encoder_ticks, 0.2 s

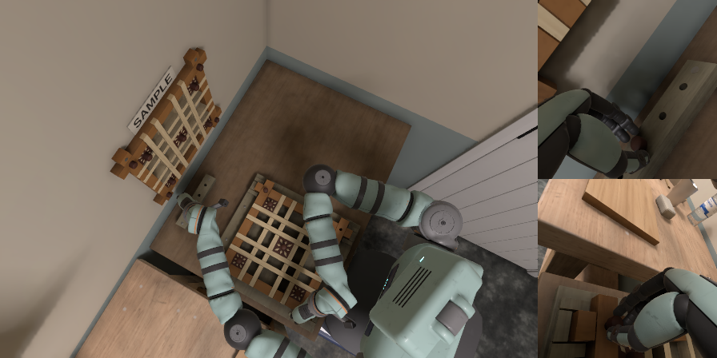R joints 105 18 -76 127 88 -96 107, 276 122 60, -5 -9 -99, 56 82 -10, 9, tips 13 26 105, 18 49 106, 4 46 105. L joints 94 22 -64 48 74 -68 58, 728 10 38, 4 -1 -100, -98 21 -4, 20, tips 12 -23 104, 18 -55 106, 3 -56 105. Torso joints 169. Base. Camera 410 89 1091, 13 -25 -96, -88 -48 0
3240,2253,1186,3492,3050,954,3268,9,13,26,105,18,49,106,4,46,105,3115,2296,1318,2597,2888,1270,2705,20,12,-23,104,18,-55,106,3,-56,105,169,0,0,2048

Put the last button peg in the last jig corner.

3237,2252,1183,3492,3045,954,3267,0,13,29,105,18,47,106,4,45,104,3115,2295,1318,2594,2887,1272,2702,11,12,-26,104,18,-49,105,3,-51,105,169,0,0,2048
